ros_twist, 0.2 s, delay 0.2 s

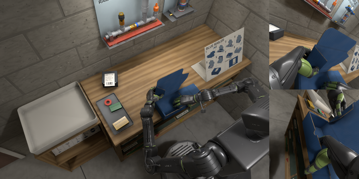R 387 -51 792, 7 4 -100, 64 77 8, 96, tips 15 -12 123, 21 106 124, 4 107 125, -12 107 122, -28 105 102. L 517 73 932, -3 -90 -44, -100 3 1, 35, tips 14 -27 123, 21 -76 125, 4 -78 124, -12 -76 121, -28 -77 109. Base. Camera 98 551 1990, 43 -28 -86, -53 -85 0

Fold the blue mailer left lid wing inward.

right_twist: {linear: {x: 0.000, y: 0.000, z: 0.000}, angular: {x: 0.00, y: 0.00, z: 0.00}}
right_gripper: {position: 0.096}
right_thumb: {thumb_x: 0.000, thumb_y: 0.000, thumb_z: 0.000}
right_index: {index_x: 0.000, index_y: 0.000, index_z: 0.000}
right_middle: {middle_x: 0.000, middle_y: 0.000, middle_z: 0.000}
right_ring: {ring_x: 0.000, ring_y: 0.000, ring_z: 0.000}
right_little: {little_x: 0.000, little_y: 0.000, little_z: 0.000}
left_twist: {linear: {x: 0.016, y: -0.023, z: 0.005}, angular: {x: 0.00, y: 0.00, z: 0.00}}
left_gripper: {position: 0.030}
left_thumb: {thumb_x: -0.002, thumb_y: -0.008, thumb_z: -0.001}
left_index: {index_x: 0.000, index_y: 0.011, index_z: -0.001}
left_middle: {middle_x: 0.000, middle_y: 0.011, middle_z: -0.001}
left_ring: {ring_x: 0.000, ring_y: 0.007, ring_z: 0.000}
left_little: {little_x: 0.000, little_y: 0.012, little_z: 0.000}
cmd_vel: {linear: {x: 0.000, y: 0.000}, angular: {z: 0.00}}
